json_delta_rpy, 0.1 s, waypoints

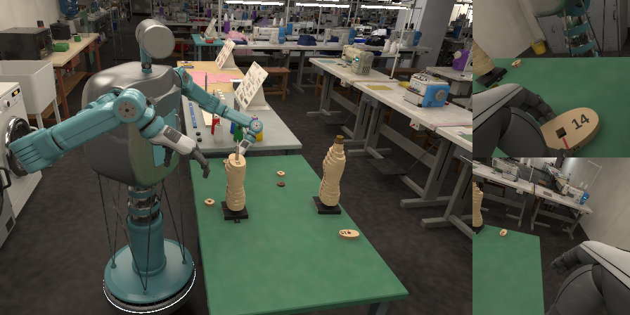R 418 -401 423, 0 31 -95, 100 0 0, 96, tips 15 -11 123, 21 103 125, 4 104 125. L 317 398 18, -31 2 -95, 8 100 0, 45, tips 16 -19 124, 21 -79 125, 4 -79 125. Base. Camera 766 -1124 866, -25 85 -46, 95 30 4

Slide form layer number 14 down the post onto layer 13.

{"right": {"position": {"x": -0.1, "y": 0.5, "z": -0.3}, "rotation": {"roll": 0.3, "pitch": -0.2, "yaw": -0.3}, "thumb": {"thumb_x": 0.1, "thumb_y": -0.6, "thumb_z": 0.3}, "index": {"index_x": 0.1, "index_y": 0.6, "index_z": -0.5}, "middle": {"middle_x": 0.1, "middle_y": 0.2, "middle_z": 0.0}}, "left": {"position": {"x": 0.3, "y": 0.3, "z": 32.2}, "rotation": {"roll": 0.2, "pitch": 0.1, "yaw": 0.5}, "grip": 0.33, "thumb": {"thumb_x": 2.6, "thumb_y": -30.1, "thumb_z": -9.2}, "index": {"index_x": -1.1, "index_y": 20.2, "index_z": -4.5}, "middle": {"middle_x": 0.1, "middle_y": 13.5, "middle_z": -3.0}}}
